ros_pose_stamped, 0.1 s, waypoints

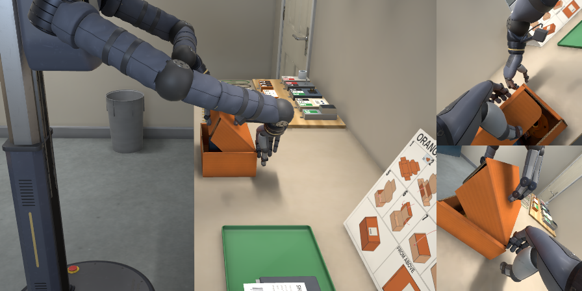R 602 -117 902, 0 8 -100, -4 100 8, 30, tips 15 24 124, 21 69 125, 4 69 125, -12 70 122, -27 71 109. L 486 -53 994, 10 -3 -99, -98 19 -10, 67, tips 15 -5 124, 21 -87 125, 4 -87 125, -13 -87 122, -28 -89 109. Base. Camera 385 -1423 1505, 6 92 -40, 100 -5 3
right_pose: {position: {x: 0.6023, y: -0.1173, z: 0.9019}, orientation: {x: -0.020, y: 0.999, z: 0.041, w: 0.001}}
right_gripper: {position: 0.0304}
right_thumb: {thumb_x: 0.0148, thumb_y: 0.0239, thumb_z: 0.1239}
right_index: {index_x: 0.0209, index_y: 0.0695, index_z: 0.1253}
right_middle: {middle_x: 0.0038, middle_y: 0.0691, middle_z: 0.1254}
right_ring: {ring_x: -0.0122, ring_y: 0.0702, ring_z: 0.1219}
right_little: {little_x: -0.0272, little_y: 0.0713, little_z: 0.1092}
left_pose: {position: {x: 0.4856, y: -0.0531, z: 0.9940}, orientation: {x: -0.634, y: 0.772, z: -0.041, w: 0.029}}
left_gripper: {position: 0.0666}
left_thumb: {thumb_x: 0.0153, thumb_y: -0.0050, thumb_z: 0.1245}
left_index: {index_x: 0.0211, index_y: -0.0865, index_z: 0.1249}
left_middle: {middle_x: 0.0043, middle_y: -0.0865, middle_z: 0.1250}
left_ring: {ring_x: -0.0128, ring_y: -0.0873, ring_z: 0.1216}
left_little: {little_x: -0.0277, little_y: -0.0892, little_z: 0.1089}
base: {forward: 0.0000, left: 0.0000, turn_left: 0.000}

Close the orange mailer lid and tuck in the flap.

right_pose: {position: {x: 0.6032, y: -0.1180, z: 0.9019}, orientation: {x: -0.020, y: 0.999, z: 0.042, w: 0.000}}
right_gripper: {position: 0.0306}
right_thumb: {thumb_x: 0.0153, thumb_y: 0.0244, thumb_z: 0.1239}
right_index: {index_x: 0.0209, index_y: 0.0693, index_z: 0.1253}
right_middle: {middle_x: 0.0047, middle_y: 0.0699, middle_z: 0.1254}
right_little: {little_x: -0.0272, little_y: 0.0714, little_z: 0.1092}
left_pose: {position: {x: 0.4873, y: -0.0529, z: 0.9883}, orientation: {x: -0.634, y: 0.772, z: -0.046, w: 0.034}}
left_gripper: {position: 0.0510}
left_thumb: {thumb_x: 0.0145, thumb_y: -0.0096, thumb_z: 0.1246}
left_index: {index_x: 0.0211, index_y: -0.0866, index_z: 0.1249}
left_middle: {middle_x: 0.0043, middle_y: -0.0867, middle_z: 0.1250}
left_ring: {ring_x: -0.0128, ring_y: -0.0874, ring_z: 0.1216}
base: {forward: 0.0001, left: 0.0000, turn_left: 0.000}
